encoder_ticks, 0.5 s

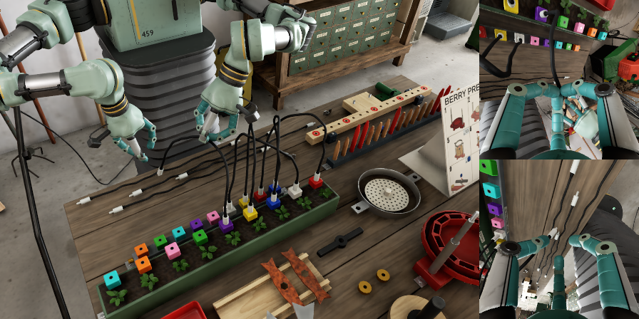R joints 83 54 -87 127 -121 96 54, 394 -196 174, 1 19 -98, -98 18 3, 37, tips 0 -26 146, 23 13 146, -23 13 146. L joints 84 12 -69 80 -120 99 -11, 547 -76 276, 1 -47 -88, 67 -65 35, 1, tips 0 11 132, 6 -4 132, -5 -6 131. Torso joints 370. Base. Camera 1109 -311 802, -62 36 -70, 50 86 0
2997,2666,1058,3496,673,3136,2662,37,0,-26,146,23,13,146,-23,13,146,3000,2185,1267,2964,682,3177,1918,1,0,11,132,6,-4,132,-5,-6,131,370,0,0,2048

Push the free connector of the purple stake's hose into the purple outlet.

2973,2559,1025,3523,486,3211,2965,37,0,-26,146,23,13,146,-23,13,146,2999,2185,1267,2965,682,3177,1919,0,0,4,128,-1,1,126,0,0,126,370,0,0,2048
